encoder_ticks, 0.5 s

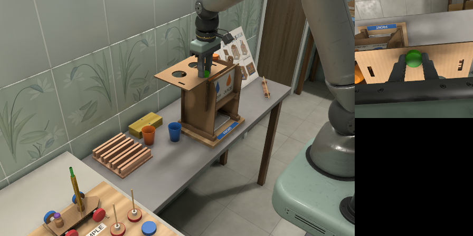R joints -29 23 -38 105 16 58 -15, 518 -7 357, 0 0 -100, -1 100 0, 29. Torso joints 590. Base. Camera -73 820 881, 53 -62 -58, -76 -65 0
1714,2304,1621,3240,2231,2710,1874,29,590,0,0,2048

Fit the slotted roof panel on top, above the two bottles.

1886,2372,1612,3155,2271,2741,1696,0,590,0,0,2048
